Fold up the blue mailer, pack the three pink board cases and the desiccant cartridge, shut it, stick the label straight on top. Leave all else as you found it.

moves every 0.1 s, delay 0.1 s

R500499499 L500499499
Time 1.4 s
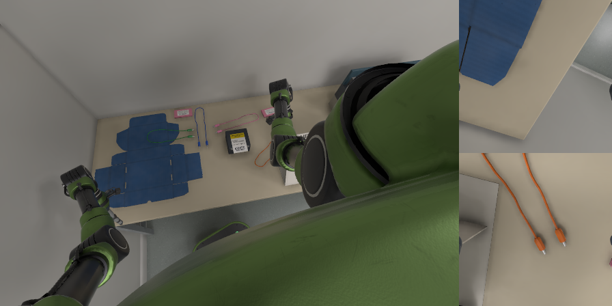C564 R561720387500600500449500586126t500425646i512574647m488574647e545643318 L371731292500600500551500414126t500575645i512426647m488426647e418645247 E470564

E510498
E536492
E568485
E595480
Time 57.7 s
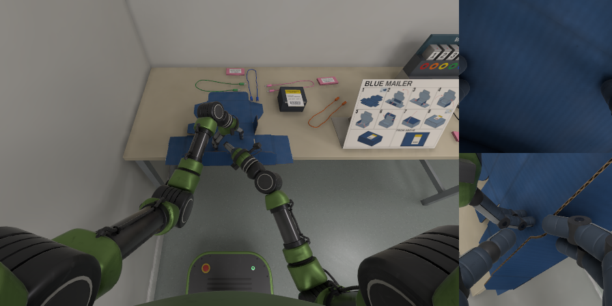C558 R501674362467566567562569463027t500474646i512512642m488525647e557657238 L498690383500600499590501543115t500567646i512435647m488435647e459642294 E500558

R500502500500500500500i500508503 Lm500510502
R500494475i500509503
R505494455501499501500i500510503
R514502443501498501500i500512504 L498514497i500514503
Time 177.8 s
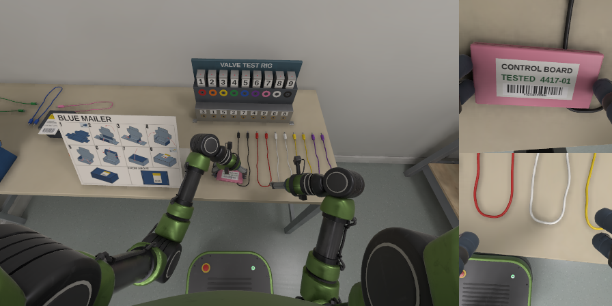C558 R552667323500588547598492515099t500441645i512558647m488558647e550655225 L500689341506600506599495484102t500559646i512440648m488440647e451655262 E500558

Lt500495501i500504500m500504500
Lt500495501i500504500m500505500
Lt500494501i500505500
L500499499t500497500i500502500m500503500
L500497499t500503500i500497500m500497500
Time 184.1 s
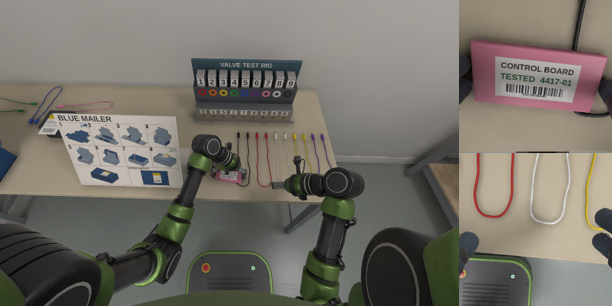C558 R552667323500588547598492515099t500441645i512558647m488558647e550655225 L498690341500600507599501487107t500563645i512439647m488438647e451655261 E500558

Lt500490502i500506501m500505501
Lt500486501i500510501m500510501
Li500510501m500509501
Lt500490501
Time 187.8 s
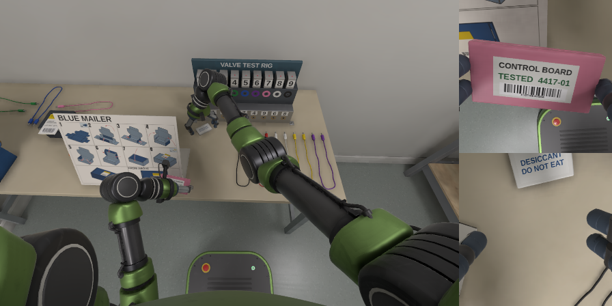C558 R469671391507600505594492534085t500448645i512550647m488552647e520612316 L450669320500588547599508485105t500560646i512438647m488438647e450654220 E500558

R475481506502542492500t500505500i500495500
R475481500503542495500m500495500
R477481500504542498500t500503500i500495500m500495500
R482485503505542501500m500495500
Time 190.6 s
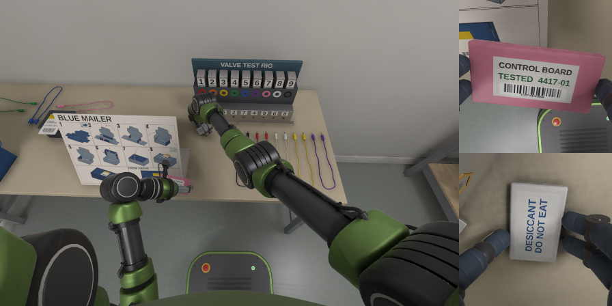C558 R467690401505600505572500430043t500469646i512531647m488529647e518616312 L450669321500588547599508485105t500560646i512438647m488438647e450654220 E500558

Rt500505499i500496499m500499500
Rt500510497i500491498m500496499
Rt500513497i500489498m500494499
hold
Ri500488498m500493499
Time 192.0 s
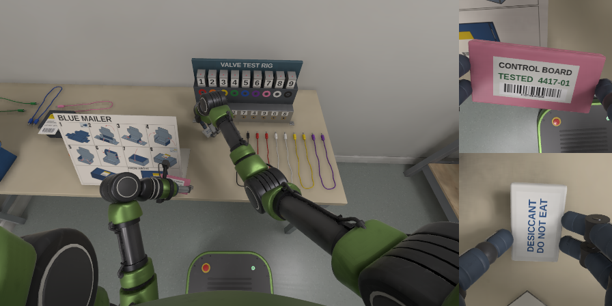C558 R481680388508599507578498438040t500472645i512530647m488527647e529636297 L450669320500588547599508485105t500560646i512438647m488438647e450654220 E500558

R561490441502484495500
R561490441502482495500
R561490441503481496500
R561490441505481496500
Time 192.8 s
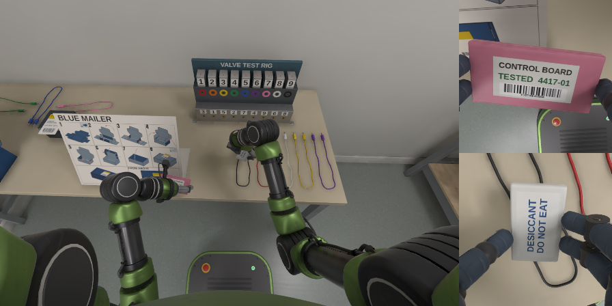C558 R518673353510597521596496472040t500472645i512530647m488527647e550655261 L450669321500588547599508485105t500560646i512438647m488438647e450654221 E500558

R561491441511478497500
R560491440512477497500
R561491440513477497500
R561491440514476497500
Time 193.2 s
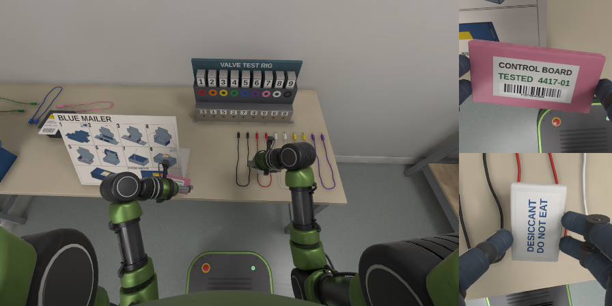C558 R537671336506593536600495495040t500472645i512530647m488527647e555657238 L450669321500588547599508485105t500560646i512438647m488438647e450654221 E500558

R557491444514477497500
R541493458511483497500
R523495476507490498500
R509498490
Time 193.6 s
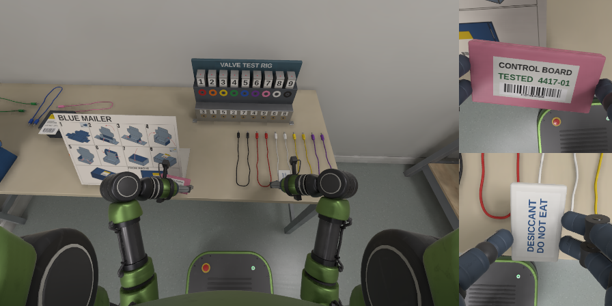C558 R551668322500588548599492514040t500472645i512530647m488527647e549654222 L450669321500588547599508485105t500560646i512438647m488438647e450654221 E500558

hold
hold
hold
hold
B500502500
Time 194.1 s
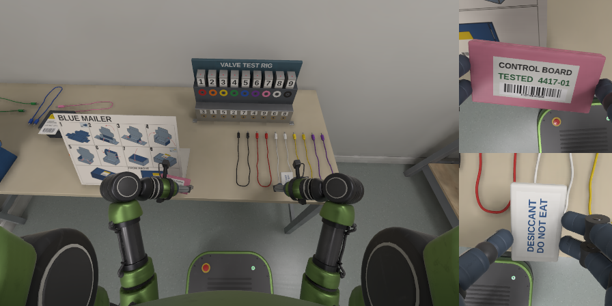C558 R552668321500587549598492515040t500472645i512530647m488527647e548654221 L450669321500588547599508485105t500560646i512438647m488438647e450654221 E500558

B499506500
B499511500
B498516499
B497521499
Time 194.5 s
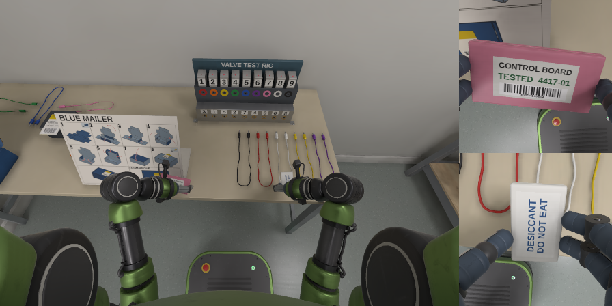C558 R551668321500587549598492515040t500472645i512530647m488527647e547654221 L449669321500588547599508485105t500560646i512438647m488438647e448654221 E500558

B496526499
B496530499
B496534499
B496538499
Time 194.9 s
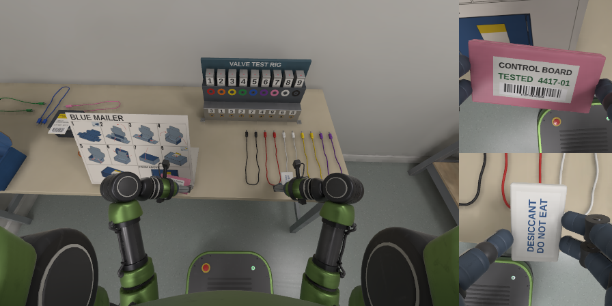C558 R551668321500587549598492515040t500472645i512530647m488527647e546654221 L449669321500588547599508485105t500560646i512438647m488438647e448654221 E500558

B495543499
B494547498
B494551498
B494554498
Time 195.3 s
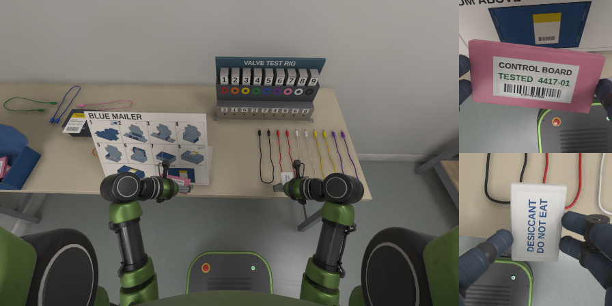C558 R551668321500587549598492515040t500472645i512530647m488527647e545654221 L449669321500588547599508485105t500560646i512438647m488438647e447654221 E500558

B493557498
B492560498
B492564498
B492567497
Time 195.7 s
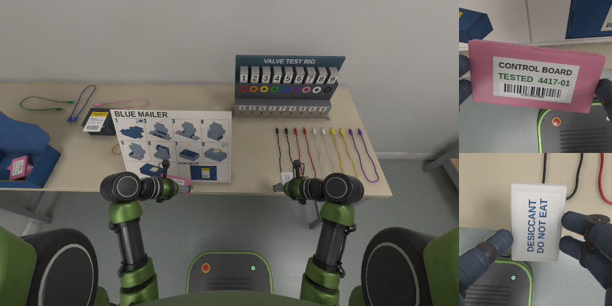C558 R551668321500587549598492515040t500472645i512530647m488527647e545654221 L449669321500588547599508485105t500560646i512438647m488438647e446654221 E500558

B492569497
B492571497
B491573498
B491575497
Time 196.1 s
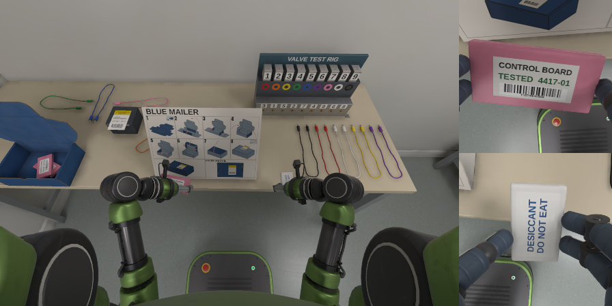C558 R552668321500587549598492515040t500472645i512530647m488527647e545654221 L449669321500588547599508485105t500560646i512438647m488438647e446654221 E500558

B490577497
B491578497
B490579498
B490579498
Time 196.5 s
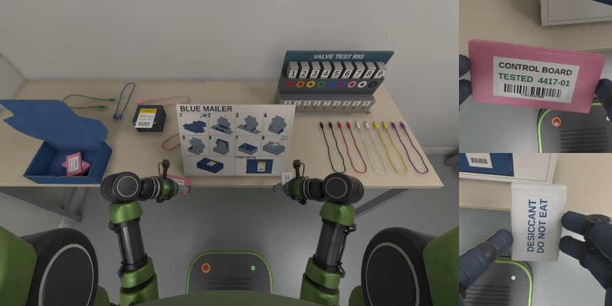C558 R552668321500587549598492515040t500472645i512530647m488527647e544654221 L450669321500588547599508485105t500560646i512438647m488438647e446654221 E500558

B490580497
B491580497
B491580497
B490579497
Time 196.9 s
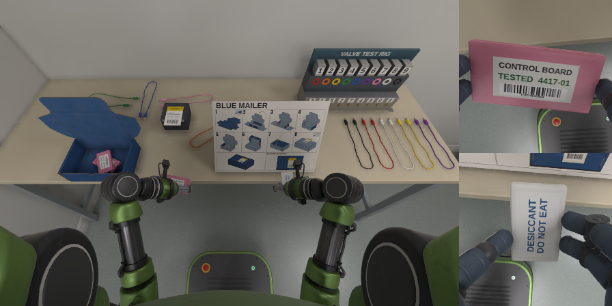C558 R552668321500587549598492515040t500472645i512530647m488527647e544654221 L450669321500588547599508485105t500560646i512438647m488438647e446654221 E500558

B490578497
B491577497
B491576497
B491574497
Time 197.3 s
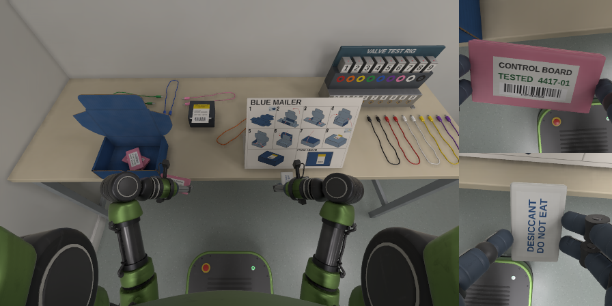C558 R552668321500587549598492515040t500472645i512530647m488527647e549654222 L450669321500588547599508485105t500560646i512438647m488438647e450654221 E500558

B491572498
B492570498
B492568498
B492565497
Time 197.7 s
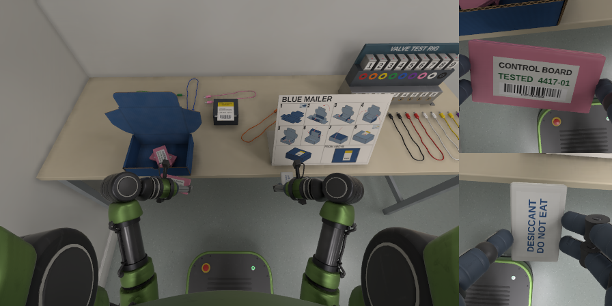C558 R552668321500587549598492515040t500472645i512530647m488527647e545654221 L450669321500588547599508485105t500560646i512438647m488438647e447654221 E500558

B492562498
Rt500509498i500488497m500493498 B493559498
B493555498
B494552498
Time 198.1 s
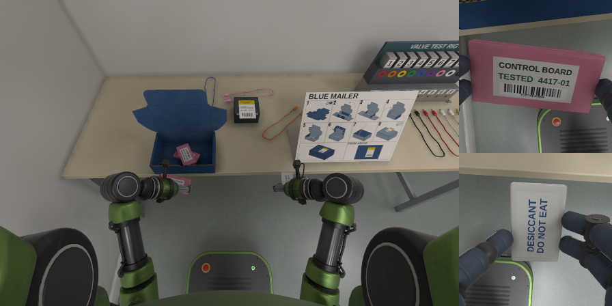C558 R552668321500587549598492515040t500472645i512530647m488527646e546654221 L450669321500588547599508485105t500560646i512438647m488438647e448654221 E500558

B494548498
B495545498
B495540499
B495536499
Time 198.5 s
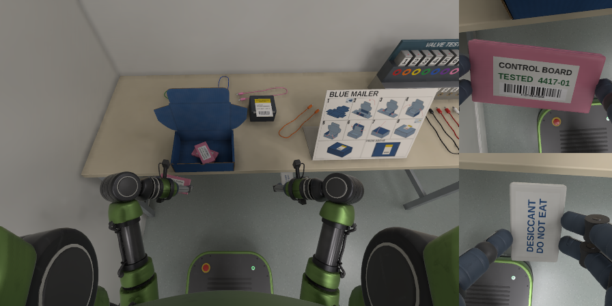C558 R552668321500587549598492515039t500472645i512530647m488527646e547654221 L450669321500588547599508485105t500560646i512438647m488438647e448654221 E500558

B496531499
B497527499
B497523499
B497518499
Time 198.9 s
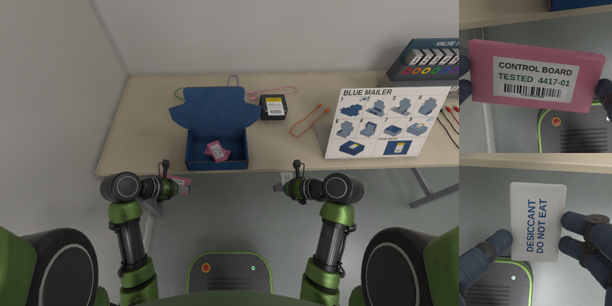C558 R552668321500587549598492515039t500472645i512530647m488527646e548654221 L450669321500588547599508485105t500560646i512438647m488438647e449654221 E500558

B498513499
B499508500
B500504500
hold
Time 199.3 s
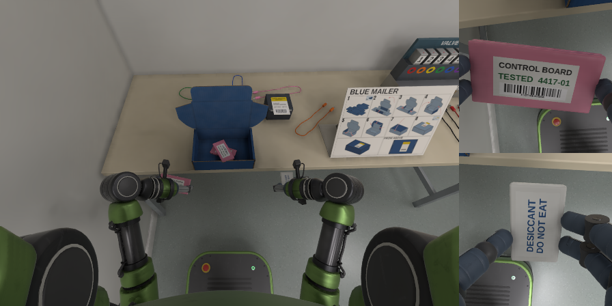C558 R552668321500587549598491515039t500472645i512530647m488527646e549654222 L450669321500588547599508485105t500560646i512438647m488438647e450654221 E500558

hold
hold
hold
hold
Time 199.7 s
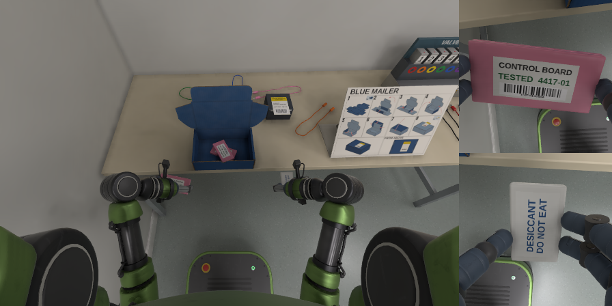C558 R552668321500587549598492515039t500472645i512530647m488527646e548654221 L449669321500588547599508485105t500560646i512438647m488438647e450654221 E500558

L515494518494503499500
L532489537488506498500
L548487555485508498500
L555490563485507499500
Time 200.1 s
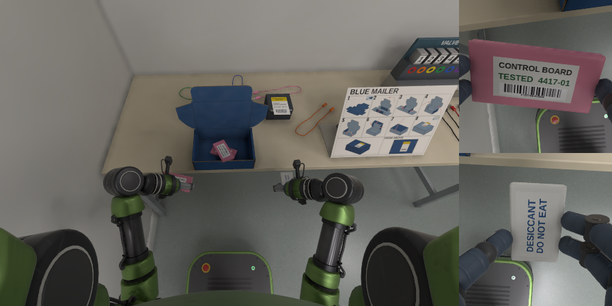C558 R552668322500587549598492515039t500472645i512530647m488527646e548654222 L455667327503591541598506481105t500560646i512438647m488438647e445657237 E500558

L558494565487507500500
L559497565488507500500
L560500564488507501500
L559504564488507501500
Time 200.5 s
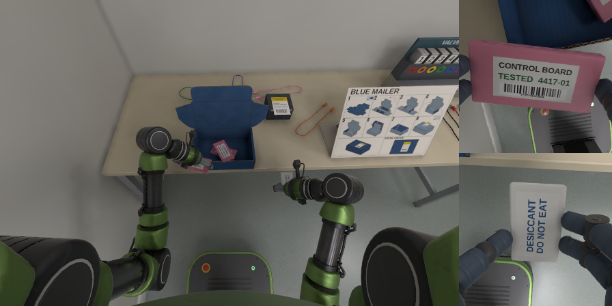C558 R552668321500587549598492515039t500472645i512530647m488527646e548654221 L472666346505596526596502473105t500560646i512438647m488438647e447655265 E500558

L558512563486508503500
L553520558485508504500
L538525541488507503500
L521528523493504502500
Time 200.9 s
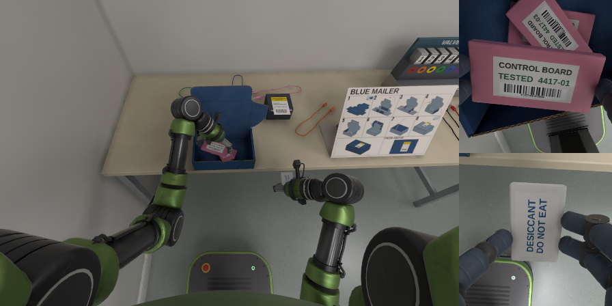C558 R552668321500587549598492515039t500472645i512530647m488527646e548654221 L489670365503599511594501465105t500560646i512438647m488438647e455645289 E500558

L507529508
L500529501
L499526499
L499522499t500492501i500507501m500506501
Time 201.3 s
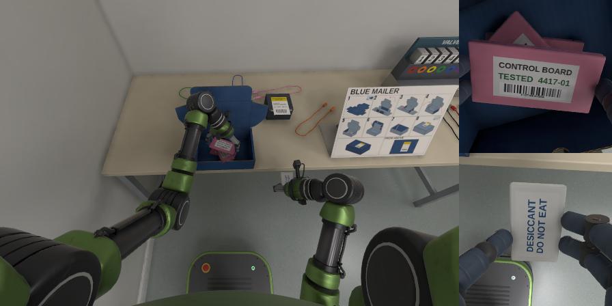C558 R552668321500587549598492515039t500472645i512530647m488527646e548654221 L493679369502600506593500463105t500560646i512438647m488438647e456644290 E500558

L500515500t500497500i500502500m500502500
Lt500501500i500499500m500499500
Lt500502500i500498500m500498500
Lt500503500i500497500m500497500
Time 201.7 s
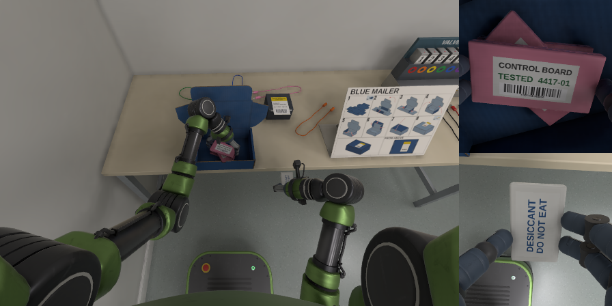C558 R552668321500587549598492515039t500472645i512530647m488527646e548654221 L493684369502600506593500463108t500562646i512437646m488436647e455644290 E500558

L499499498t500504500i500496500m500496500
Lt500505500m500497500
Lt500504500
Lt500503500i500499500
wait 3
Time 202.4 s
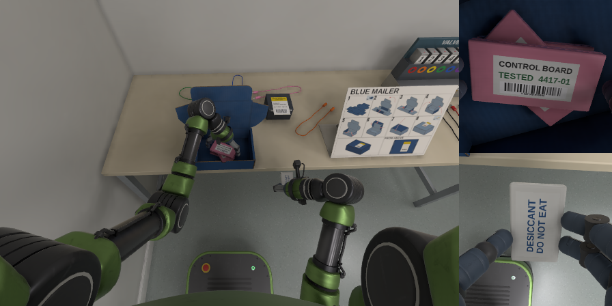C558 R552668321500587549598492515039t500472645i512530647m488527646e548654221 L493684369502600507593500463120t500569646i512432646m488432647e455645289 E500558

R482495514494496501500 L500483500
R464492530489493502500 L499466499501501499500t500497500i500503500m500503500
R447490545486490502500 L495455499504503496500t500496501i500504501m500503501
R439492552486491501500 L489455497508505493500t500497500i500504500m500503500
R435495553488492500500 L479460495512506490500t500496500i500504500m500505500
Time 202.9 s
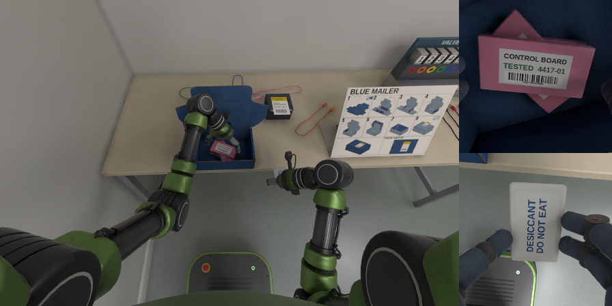C558 R541667330496592539597495523039t500471645i512530647m488527646e554657241 L492675369504600509592499461114t500566646i512435647m488434647e454644290 E500558

R433497553489493500500 L470465493515505488500t500498500i500502500m500502500
R432499552490493500500 L460469491518504487500t500498500i500503500m500502500
R433500553490493500500 L454473492519503487500t500496500i500505500m500504500
R433503554490493499500 L449477493520502488500
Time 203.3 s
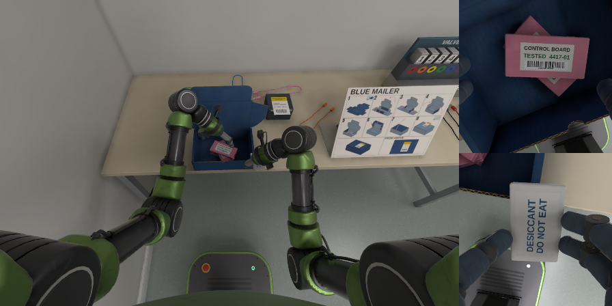C558 R521666346494596527595498530039t500471645i512530647m488527646e551655265 L484664368517595524590495456108t500563646i512438647m488438647e448649283 E500558

R434506554490493498500 L447480495521502489500t500493500i500505500m500508500
R436513553488491496500 L446483498521502491500t500496500i500505500m500504500
R442520549487490495500 L446484500521502492500t500493500i500505500m500507500
R458528534489492496500 L448486504520503493500t500496500i500505500m500504500
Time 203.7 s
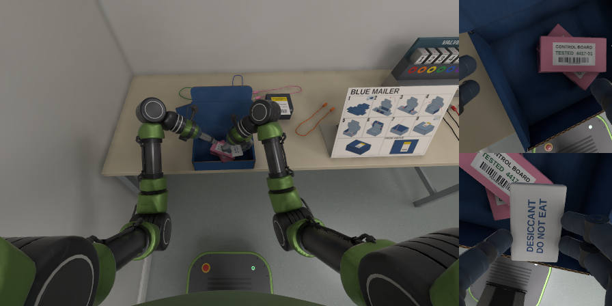C558 R501669362495599514592499538039t500471645i512530647m488527646e541645287 L468657367529585544588494453095t500557646i512445647m488444647e442652274 E500558

R477533519 L450488507520503494500t500493500i500505500m500508500
R492532506 L455489510519504495500t500496500i500505500m500504500
R500526501500499501500t500507499i500491498m500496499 L460490513519505496500t500493500i500509500m500508500
R501516499t500502500i500497500m500499500 L465490516519506496500t500496500i500505500m500505500
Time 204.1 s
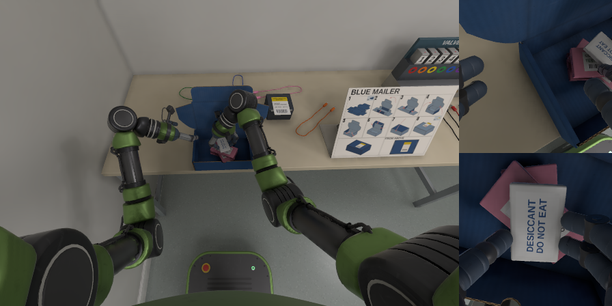C558 R493678369498600506590499543040t500471645i512530647m488527646e538641293 L453653369536572559586499449083t500551646i512450647m488451647e437653271 E500558

Rt500499500i500501500m500501500 L469492519519507497500t500493500i500508500m500508500
Rt500498500i500502500m500502500 L474493522518508497500t500496500m500505500
Rt500497500i500503500m500503500 L480494523517509498500t500493500i500509500m500505500
R501500499t500496500i500504500m500505500 L486494523517510498500t500496500i500505500m500505500
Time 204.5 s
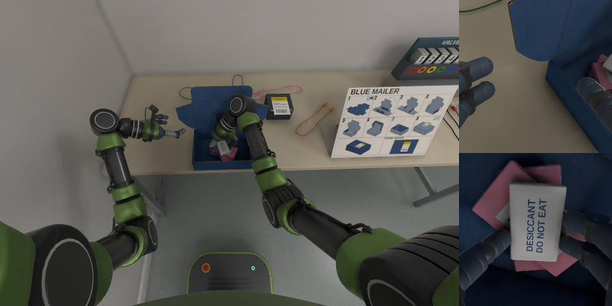C558 R493681369497600506590500544044t500469646i512531647m488528646e538642293 L443651376544558569582506443069t500544646i512458647m488458647e433651274 E500558

Rt500495500i500505500m500506500 L490494523517510499500t500492500i500505500m500505500
Ri500502500m500507500 L495495521519508498500t500495500i500505500m500505500
Rm500506500 L498496519520505498500t500492500i500505500m500508500
L500498515521503498500i500505500m500505500
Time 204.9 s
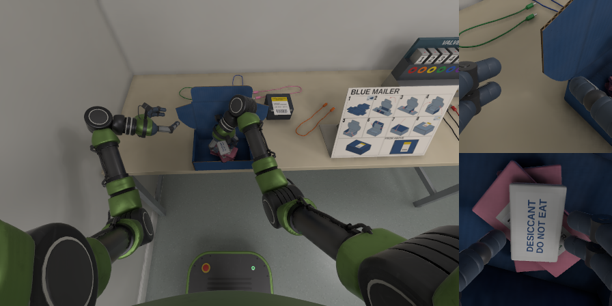C558 R493681369497600506590500544052t500465646i512535647m488533646e538642292 L440649383551545573576515437057t500538646i512464647m488463647e430649278 E500558

Rm500504501 L501499510521502498500t500494500i500505500m500505500
L501499506516501499500t500495500i500505500m500505500
Rm500502501 L501499502510500499500t500497499i500502500m500503500
Lt500493498i500505499m500506499
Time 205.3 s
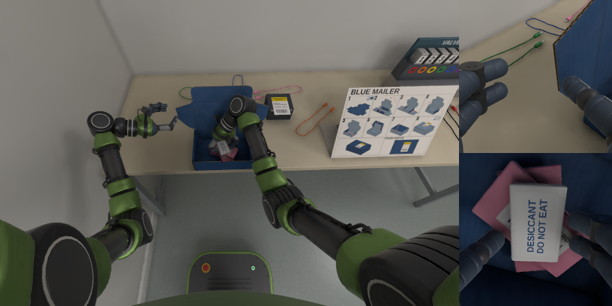C558 R493681369497600506590500544055t500464646i512535647m488537647e538642292 L440648387554526580575528440043t500530646i512470647m488470647e430650276 E500558

Rm500499500 Lt500499500i500502500m500501500
Lm500501500
hold
Rm500499500
